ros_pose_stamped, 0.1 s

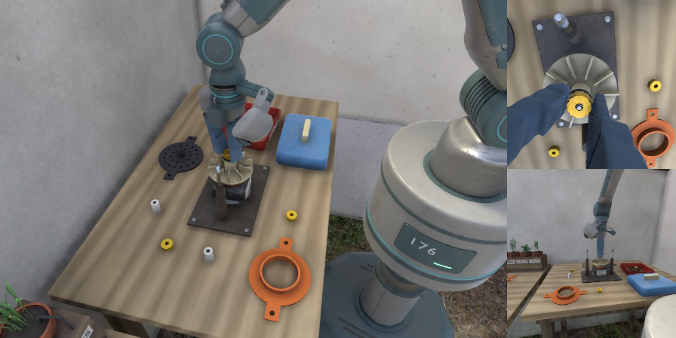R 268 -445 140, 0 5 -100, 9 99 5, 26. Base. Camera 711 -124 620, -61 -38 -69, -52 85 0
pose: {position: {x: 0.2677, y: -0.4453, z: 0.1402}, orientation: {x: -0.044, y: -0.999, z: -0.027, w: 0.002}}
gripper: {position: 0.0262}
base: {forward: 0.0000, left: 0.0000, turn_left: 0.000}

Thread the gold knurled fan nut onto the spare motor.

pose: {position: {x: 0.2742, y: -0.4472, z: 0.1388}, orientation: {x: -0.293, y: -0.956, z: -0.026, w: -0.008}}
gripper: {position: 0.0000}
base: {forward: 0.0000, left: -0.0001, turn_left: 0.000}
